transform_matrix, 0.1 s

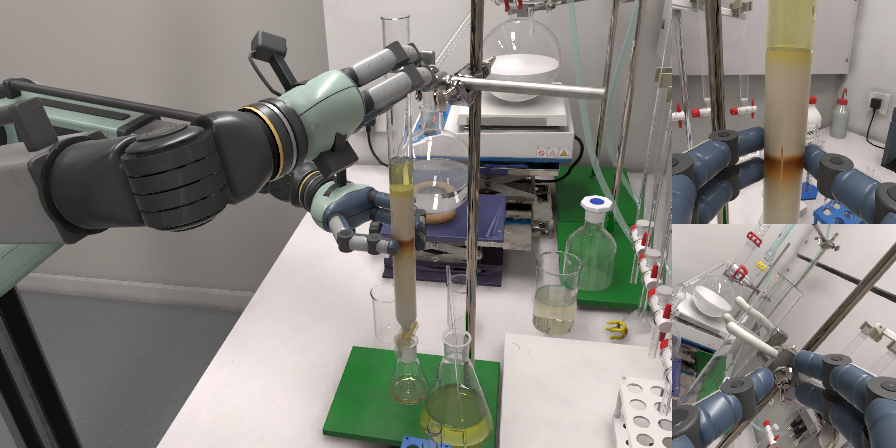R 798 -101 441, 49 87 0, 65 -37 67, 13, tips 0 -16 145, 12 15 147, -12 15 147. L 781 -54 245, 77 -64 0, -64 -77 0, 21, tips 0 19 145, 12 -19 146, -12 -19 146. Camera 899 -654 607, -27 83 -48, 96 26 -9
right matrix: -0.580 0.648 0.494 0.798 0.327 -0.371 0.869 -0.101 0.746 0.665 0.003 0.441; gripper: 0.013; thumb: 0.000 -0.016 0.145; index: 0.012 0.015 0.147; middle: -0.012 0.015 0.147
left matrix: 0.000 -0.639 0.769 0.781 0.001 -0.769 -0.639 -0.054 1.000 0.001 0.001 0.245; gripper: 0.021; thumb: 0.000 0.019 0.145; index: 0.012 -0.019 0.146; middle: -0.012 -0.019 0.146

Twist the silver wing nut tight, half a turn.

right gripper: 0.004; thumb: 0.000 -0.011 0.145; index: 0.012 0.010 0.147; middle: -0.012 0.010 0.147
left gripper: 0.006; thumb: 0.000 0.008 0.141; index: 0.012 -0.010 0.144; middle: -0.012 -0.010 0.144
